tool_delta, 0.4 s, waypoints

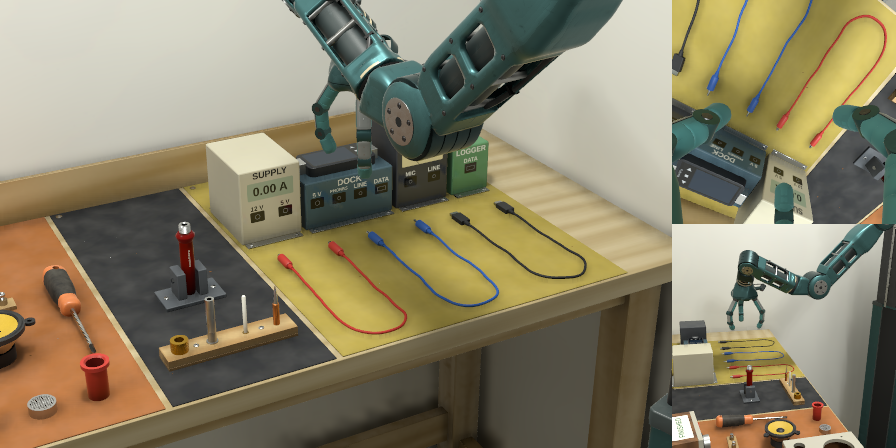R 29 578 1386, 2 100 0, -88 2 -47, 96, tips 0 -59 153, 48 28 153, -48 28 153. Base. Camera 749, -1 44 90, 100 2 0

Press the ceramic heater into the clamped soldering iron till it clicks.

R549610480502500441504t500500499i503502500m497502500 B500500500
